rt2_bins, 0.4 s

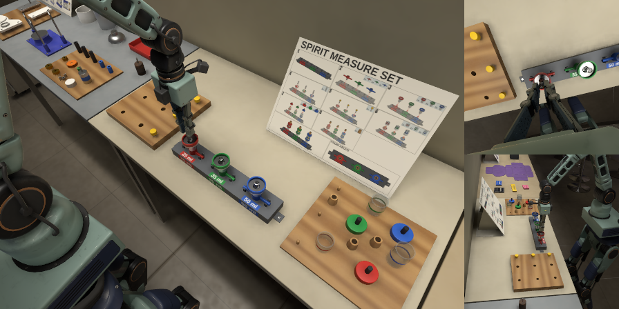R 434 -4 987, 0 0 -100, -14 -99 0, 13. Base. Camera 49 -462 1587, 49 38 -78, 55 -83 -6

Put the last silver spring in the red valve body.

0 128 128 111 128 128 128 255 128 128 128
